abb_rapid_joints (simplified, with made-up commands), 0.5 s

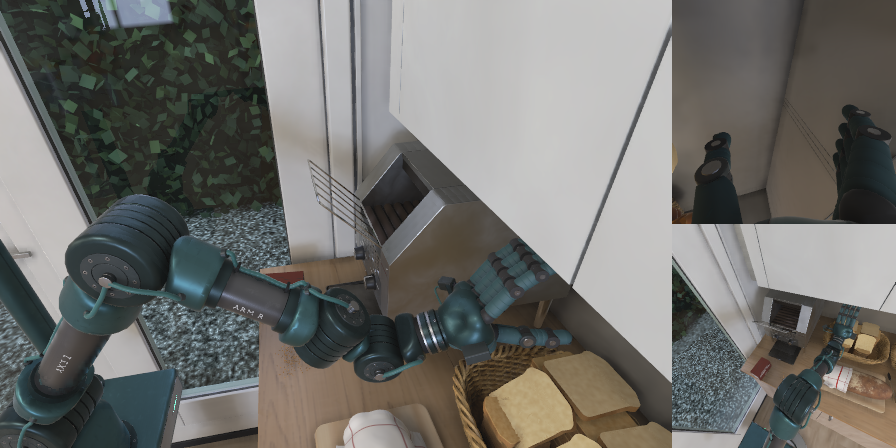R joints 12 33 96 -5 -60 -12, 822 -148 1240, 92 -15 36, -33 20 92, 126, tips 0 -76 145, 35 74 147, 12 74 147, -12 74 147, -35 74 147. Camera 497 -466 1606, 11 83 -54, 99 -16 -5
MoveAbsJ [11.8,33.2,95.9,-5.4,-60.3,-12.3], v10, fine, tool0;
g_MoveTo 126.1;
Set_thumb [0.0,-75.8,144.6];
Set_index [34.5,73.7,146.7];
Set_middle [11.5,73.7,146.7];
Set_ring [-11.5,73.7,146.7];
Set_little [-34.5,73.7,146.7];

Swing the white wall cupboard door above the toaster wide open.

MoveAbsJ [11.6,41.5,85.4,-0.5,-75.0,-0.4], v100, fine, tool0;
Set_thumb [0.0,-75.7,144.6];
Set_index [34.5,73.6,146.8];
Set_middle [11.5,73.6,146.8];
Set_ring [-11.5,73.6,146.8];
Set_little [-34.5,73.6,146.8];
